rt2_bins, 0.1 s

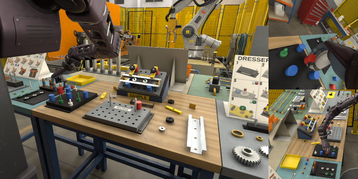R 357 233 71, 0 -1 -100, -49 87 -1, 23, tips 13 20 104, 20 56 105, 5 56 105, -8 34 52, -17 33 47. Base. Camera -230 -433 366, 87 36 -34, 39 -92 2

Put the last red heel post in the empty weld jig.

0 130 116 139 128 128 128 228 128 128 128 128 128 128 128 128 128 128 128 128 128 128 128 128 128 128
